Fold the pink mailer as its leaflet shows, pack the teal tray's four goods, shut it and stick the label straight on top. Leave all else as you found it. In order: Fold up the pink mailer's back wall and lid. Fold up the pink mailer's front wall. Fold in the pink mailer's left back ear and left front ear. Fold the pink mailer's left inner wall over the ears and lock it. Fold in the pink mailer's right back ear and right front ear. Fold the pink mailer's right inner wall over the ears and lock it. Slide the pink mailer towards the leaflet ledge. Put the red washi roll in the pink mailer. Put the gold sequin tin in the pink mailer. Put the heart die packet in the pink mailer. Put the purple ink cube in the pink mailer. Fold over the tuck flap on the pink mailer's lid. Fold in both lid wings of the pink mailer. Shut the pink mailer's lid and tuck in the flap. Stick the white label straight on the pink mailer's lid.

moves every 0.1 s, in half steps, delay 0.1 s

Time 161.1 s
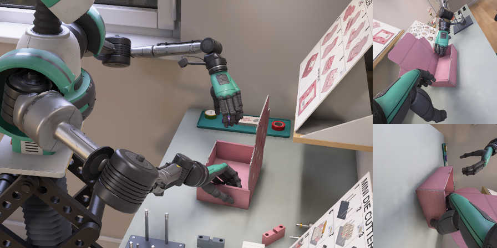C529 R527726541567574491518495598004t512538624i519557625m504556625r488556621l473555608e468649450 L526702610510599495473507596077t515499624i521407625m504408625r488408622l472406608e440670664

R502500498500500500500 E501499
E513495
E534487
Rt504525489i501485493l501500500 E553480
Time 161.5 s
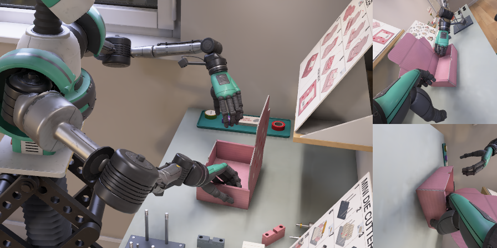C529 R527726541567574491518496598004t512538624i519557625m504557625r488556621l473555608e468649450 L526702610510599495473507596077t515499624i521407625m504408625r488408622l472406608e440670664

E555479
hold
hold
hold
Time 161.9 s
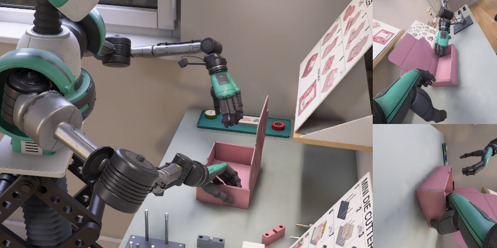C529 R527726541567573491518496598004t512538624i522557625m504556625r488556622l473556609e468649450 L526702610510599495473507596077t515499624i521407625m504408625r488408622l472406608e440670664

hold
hold
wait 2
Rt502516495i499492497m500496499r500497499l499500500
Rt500503500i500499500m500499500r500499500l499500500
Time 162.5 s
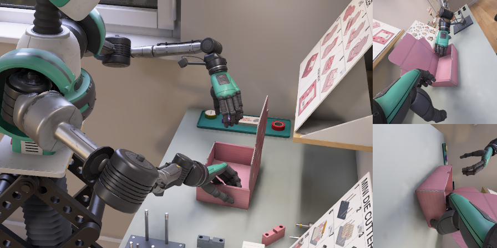C529 R527726541567573491518496598004t512538624i522557625m504556625r488556622l473556609e468649450 L526702610510599495473507596077t515499624i521407625m504408625r488408622l472406608e440670664

R500502500t500499500i500501500m500501500r500501500l500501500
Rt500499500i500501500m500501500r500502500l500501500
Rt501499499i500502499m500502499r500502500l501502500
Rt501498500i500503500m500503500r500503500l500503500
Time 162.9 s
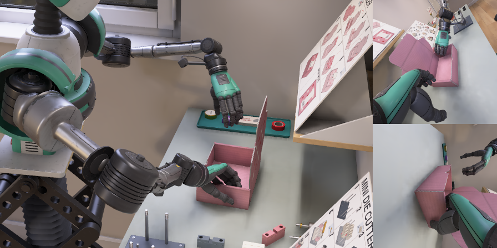C529 R527726541567574491518496598008t511535624i522559625m504558625r487558622l473558609e468650450 L526702610510599495473507596077t515499624i521407625m504408625r488408622l472406608e440670664

Rt502492500i500508500m500507500r500508500l500508500
Rt502487500i500513501m500512500r500512500l499513500
Rt502487500i499513500m500513500l500512501
Ri499507500r500509500l500510500
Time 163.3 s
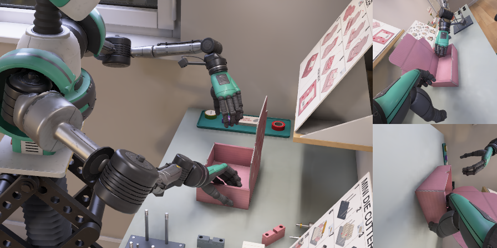C529 R527726541567574491518495598024t513528624i522567625m504566625r487566622l473566609e468650450 L526702610510599495473507596077t515499624i521407625m504408625r488408622l472406608e440670664

Rl500506500
hold
hold
hold
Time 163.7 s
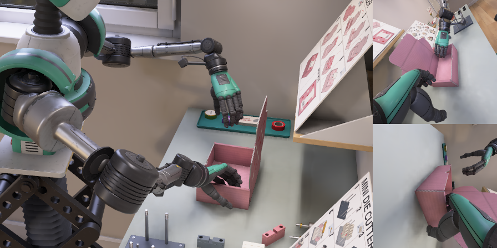C529 R527726541567574491518495598040t514519624i521574625m504575625r487575622l473577609e468650450 L526702610510599495473507596077t515499624i521407625m504408625r488408622l472406608e440670664

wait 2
R497490501
R490472504
R479452504501504503500
R467438506504512506500
R461430505507522509500
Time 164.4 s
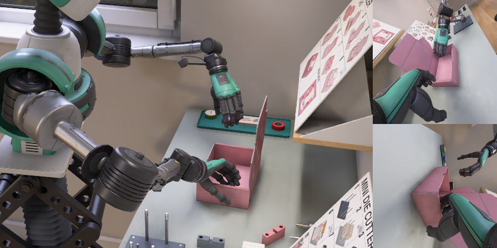C529 R524720541566575490520495598040t514519624i521574625m504575625r487575622l473577609e468646448 L526702610510599495473507596077t515499624i521407625m504408625r488408622l472406608e440670664

R455424505510530513500e499472491
R458428491515538517500e493476486
R472440464523548523500e476480470
R487450438531558528500
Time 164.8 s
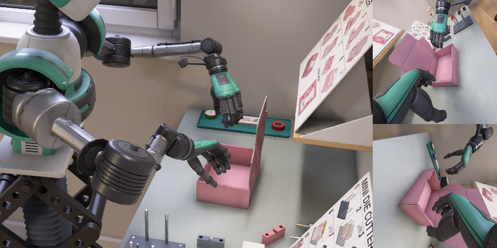C529 R516707541558580484538491592040t514519624i521574625m504575625r487575622l473577609e467642447 L526702610510599495473507596077t515499624i521407625m504408625r488408622l472406608e440670664

R495456424535560530500
R496458422535560530500
R495456424535562530500
R495456424535562530500
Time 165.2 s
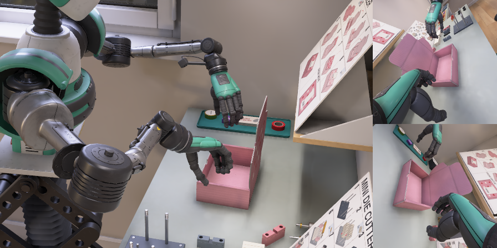C529 R513698528534593486573484567040t514519624i521574625m504575625r487575622l473577609e457639437 L526702610510599495473507596077t515499624i521407625m504408625r488408622l472406608e440670664

R494458422535560530500
R496464433530552526500
R497478462517530516500
hold
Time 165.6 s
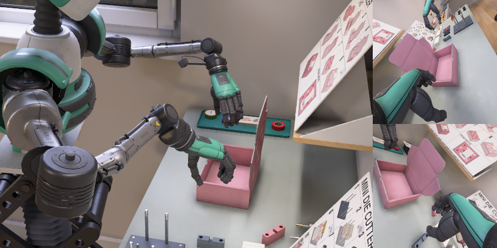C529 R511691513511599500595489528040t514519624i521574625m504575625r487575622l473577609e444636430 L526702610510599495473507596077t515499624i521407625m504408625r488408622l472406608e440670664

R500500500
R502500501
hold
hold
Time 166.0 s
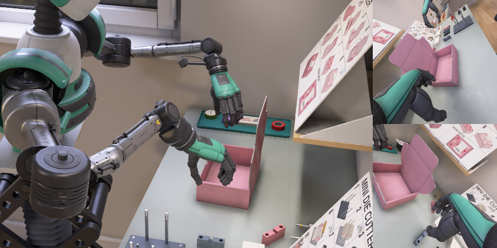C529 R511690512508600502597491524040t514519624i521574625m504575625r487575622l473577609e443635429 L526702610510599495473507596077t515499624i521407625m504408625r488408622l472406608e440670664

hold
R498498499
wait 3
L536524491514490478500t500502500i500498500m500497500r500497500l500497499
L574544490525480456500t500504500i500496500m500494500r500495500l500496498
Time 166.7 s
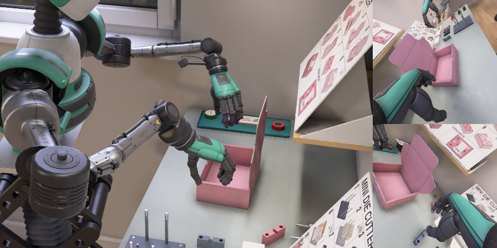C529 R511689512509600502597491524040t514519624i521574625m504575625r487575622l473577609e443635429 L526702610510599495473507596077t515499624i521407625m504408625r488408622l472406608e440670664

L592544513525482456500m500495500
L590528549516488468500
R500500500 L590520575512490477500
L587520582510490480500
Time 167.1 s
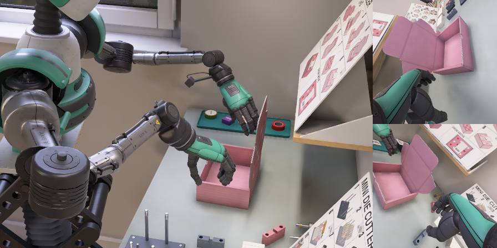C529 R511689512509600502597491524040t514519624i521574625m504575625r487575622l473577609e443635429 L543709613534593511464502593085t515503624i521403625m504403625r488403622l473405607e443673661

L588518580510492480500
L588518580510492480500
L588518580510492480500
L588520580510492480500
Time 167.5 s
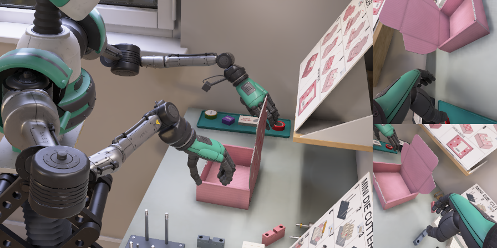C529 R511689512509600502597491524040t514519624i521574625m504575625r487575622l473577609e443635429 L561713630545587520459501591085t515503624i521403625m504403625r488403622l473405607e449674656

L580530583508494486500
L568538581506496492500
L541530552
L517512520
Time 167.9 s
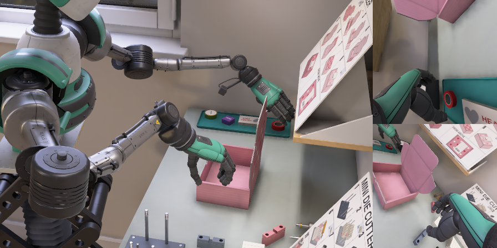C529 R511689512509600502597491524040t514519624i521574625m504575625r487575622l473577609e443635429 L577719646551582526455500589085t515503624i521403625m504403625r488403622l473405607e461671649

hold
Lr499500500
Lr499500500
hold
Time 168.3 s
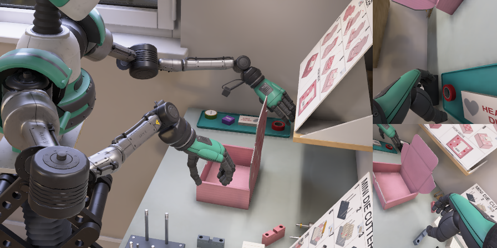C529 R511689512509600502597491524040t514519624i521574625m504575625r487575622l473577609e443635429 L579720648552581526455500589085t515503624i521403625m504403625r488402622l473405607e464670647

Lr499499499l500496498
L499498502r498499499
Ll500495498
Ll500495498
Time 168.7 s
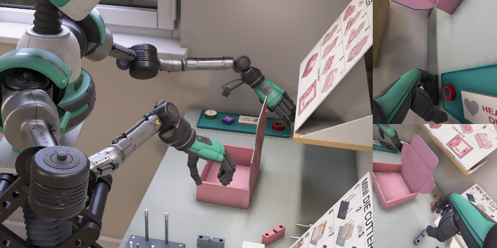C529 R511689512509600502597491524040t514519624i521574625m504575625r487575622l473577609e443635429 L579720649552581527455500589085t515503624i521403625m504403625r488402621l472404607e464670647

Ll500495497
Lr499501501
Lr499502501l501497498
L500502500t500492500i500507500m500506500r500508501l501500501
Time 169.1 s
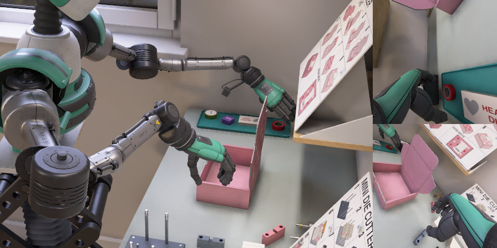C529 R511689512509600502597491524040t514519624i521574625m504575625r487575622l473577609e443635429 L579720649552581527455500589085t515503624i521403625m504403625r487401621l471400604e463670647

L500508500m500511500r500512500l501506503
L500512500t500492500i500506500m500505500l502511505
L499514502i500505500m500505500r500506500l502505502
L498516504t500493501m500501500r500506501l502506502
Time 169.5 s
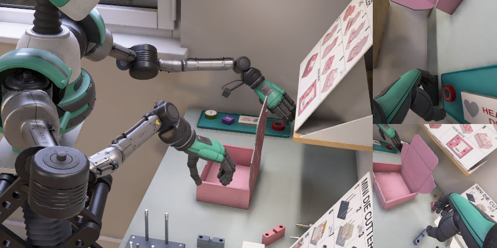C529 R511689511509600502597491524040t514519624i521574625m504575625r487575622l473577609e443635429 L579721648553581526455500589070t515495624i521410625m504411625r488407621l471405607e464671646

L498514499t500499500m500503500l501504501
L499520497l501503501
L498532499t500502500m500501500l502503501
L499544502
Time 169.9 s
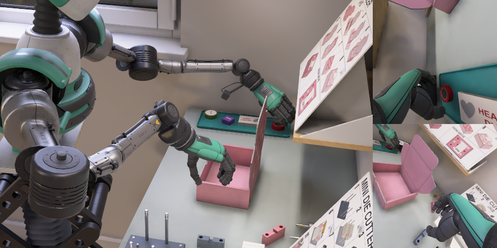C529 R511689512509600502597491524040t514519624i521574625m504575625r487575622l473577609e443635429 L579723648553581526455501589064t515492624i521414625m504413625r488413622l471411609e464671646

L499552502l504501500
L499552502l506501500
L502548501l507503500
Ll508504501
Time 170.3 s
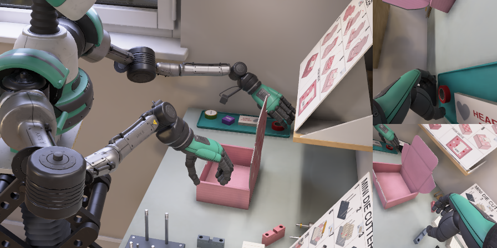C529 R510689511509600502597491524040t514519624i521574625m504575625r487575622l473577609e443635429 L578725648557578525455504589064t515493624i521414625m504414625r488413622l465408608e463673645

Ll509504501
Ll510504500
Lt500497500i500504500m500503500r500502500l512504500
Lt500495500i500506500m500505500r500505500l509505501
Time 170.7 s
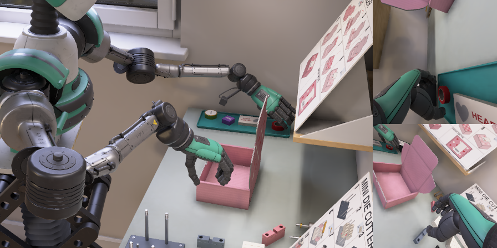C529 R510689511509600502597491524040t514519624i521574625m504575625r487575622l473577609e443635429 L579725648558578525456505589063t515492624i521415625m504414625r488414622l464409608e463674645

L503540503t500495500i500506500m500505500l509505501
Lt500495500i500505500m500505500r500505500l508505501
Lt500496500i500505500m500505500r500505500l509505501
Lt500496500i500505500m500505500r500505500l509505501
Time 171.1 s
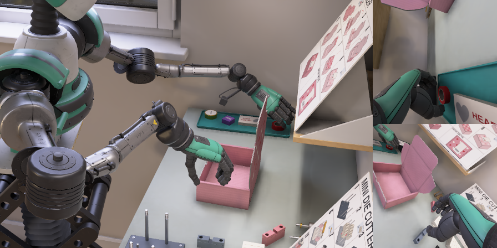C529 R510689511509600502597491524040t514519624i521574625m504575625r487575622l473577609e443635429 L579725648558578525456505590050t515486624i521422625m504421625r488420622l464410609e463674645

Lt500496500i500504500m500505500r500505500l509500500
Lt500496500i500504500m500505500r500505500
Lt500496500i500504500m500505500r500505500
Lt500496500i500504500m500505500r500506500
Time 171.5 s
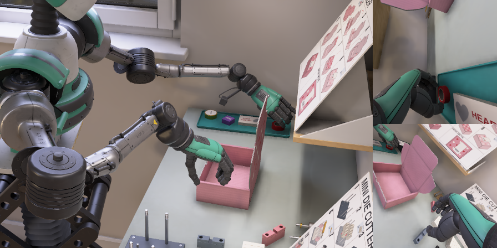C529 R510689511509600502597491524040t514519624i521574625m504575625r487575622l473577609e443635429 L578725648558578525456505590039t515482624i521428625m504428625r488427622l463408608e463674645

Lt500496500i500504500m500505500r500506500
Lt500496500i500504500m500505500r500506500
Lt500496500i500504500m500505500r500506500
Lt500496500i500504500m500505500r500506500
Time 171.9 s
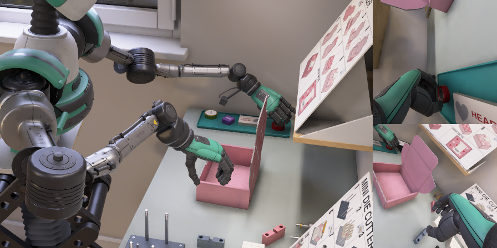C529 R510689511509600502597491524040t514519624i521574625m504575625r487575622l473577609e443635429 L578725648558578525456505590028t515477624i521433625m504434625r488435622l463408608e463673645

Lt500496500i500504500m500505500r500506500
Lt500496500i500504500m500505500r500506500
Lt500496500i500502500m500505500r500506500
Lt500496500i500498500m500505500r500506500
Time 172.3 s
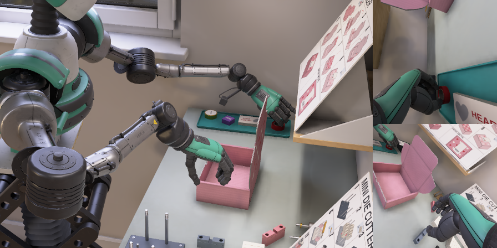C529 R510689511509600502597491524040t514519624i521574625m504575625r487575622l473577609e443635429 L578725648558578525456505589019t515473624i521437625m504440625r488442622l463408608e463673645

Lt500496500m500505500r500506500
Lt500496500m500505500r500505499
Lt500496500m500505500
Lt500496500m500504500r500501500
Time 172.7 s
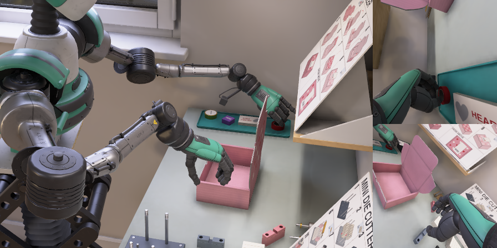C529 R510689511509600502597491524040t514519624i521574625m504575625r487575622l473577609e443635429 L579725648558578525456505589012t515468624i521435625m504446625r488449622l463408608e463673645

Lt500496500m500503500
Lt499496500
Lt499496500
Lt500496500
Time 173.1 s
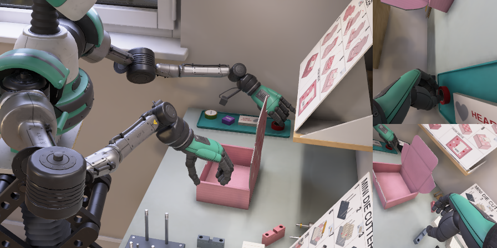C529 R510689511509600502597491524040t514519624i521574625m504575625r487575622l473577609e443635429 L579725648558578525456505589006t515463624i521435625m504450626r488449622l463408608e463673645

Lt500496500
Lt500496500
Lt500495498i500503499m500501499
Lt501491496i500506499m500503498
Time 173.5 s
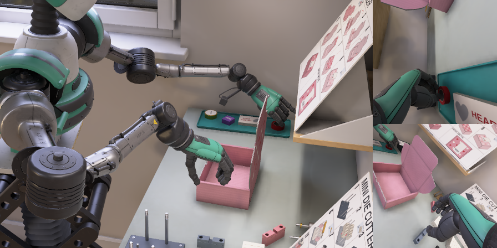C529 R510689511509600502597491524040t514519624i521574625m504575625r487575622l473577609e443635429 L579725648558578525456505589001t515458625i521435625m504450626r488449622l463408608e463673645

Lt501488495i500508499m500504498
Li500505499
Lt500497499i500501499m501502499
Lt499505501i500498500m500499500
L502534501
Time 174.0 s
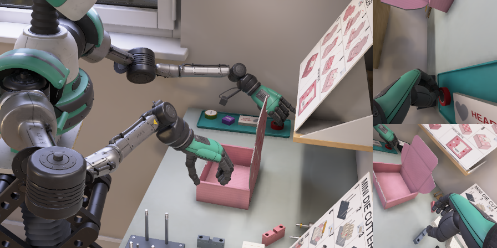C529 R510689511509600502597491524040t514519624i521574625m504575625r487575622l473577609e443635429 L579725648558578525456505589000t517452622i521439624m504451624r488449622l463408608e463673645

L502512501t499504501
L497488497505500515500t499500500i499500500m500501500
L470476472504508512500t500494498i500503499
L433470442503516508500t500492497i500505499m501502499l506500500
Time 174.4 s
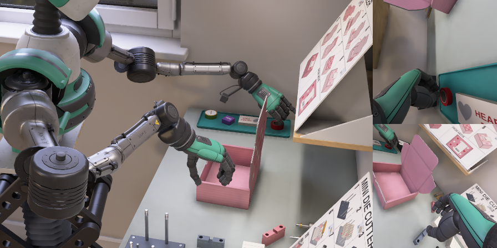C529 R511690512509600502597491524040t514519624i521574625m504575625r487575622l473577609e443635429 L578723647555580525456502590000t516453622i521439624m504451624r488449622l468411609e462673646

L407464418502522505500i500504499
L396462411503524503500t499502501i500499500m501500500
L398466412501524503500t498506503i500501501m500498501l500502500e426492552
L400470413499526502500l500502500
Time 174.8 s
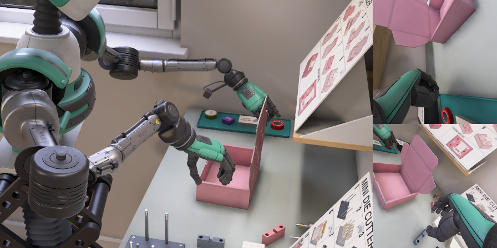C529 R511689512509600502597491524040t514519624i521574625m504575625r487575622l473577609e443635429 L560717632556580519469500595000t517452622i521439624m505451625r488449622l472412610e448676656

L403470411499526502500i500503501l500501499
L403468410499526502500i500504500l500498499
L419474399499532502500i500505500l500497498
L437482387499538502500i500506500l500497498
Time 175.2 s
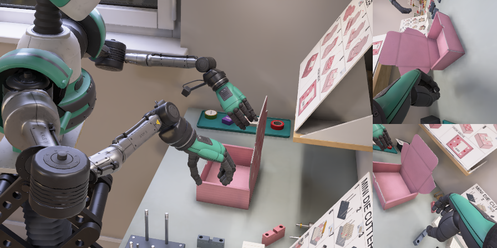C529 R511689512509600502597491524040t514519624i521574625m504575625r487575622l473577609e443635429 L539710612559581507489500599000t516456624i521443626m504450625r488449622l472417611e434672665

L459492376499540502500i500506499l500492498
L477498373499540502500t499499500i500502499m500501500
L500512372499536502500t500496499i500502499
L515520381498528499500
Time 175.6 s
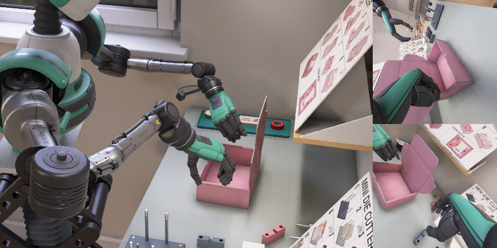C529 R511689512509600502597491524040t514519624i521574625m504575625r487575622l473577609e443635429 L533709589558581493513500599000t516458625i521446626m504450625r488449622l472411609e439676660

L514518421498516499500
hold
L501500498
hold
